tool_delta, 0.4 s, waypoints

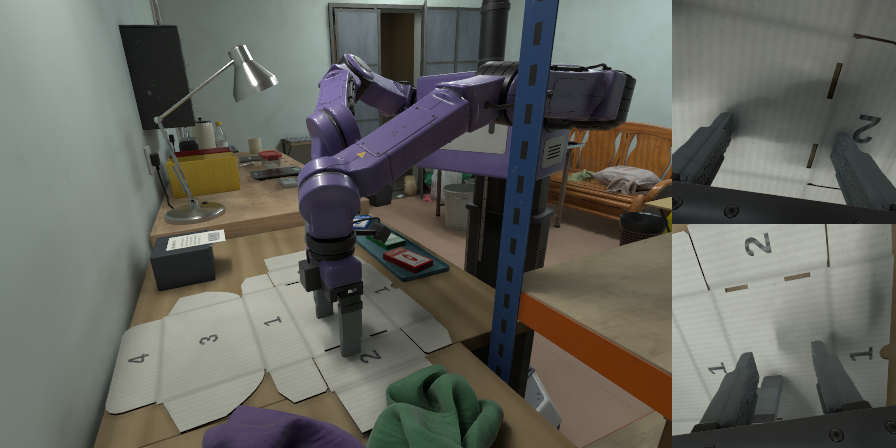R -30 257 579, -11 99 -5, 92 12 38, 50. L -19 325 454, -1 100 0, 38 0 -92, 91. Base. Camera 340, -2 33 94, 100 6 0

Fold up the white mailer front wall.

R502570489522500500501 L500500513500501500501 B500500500
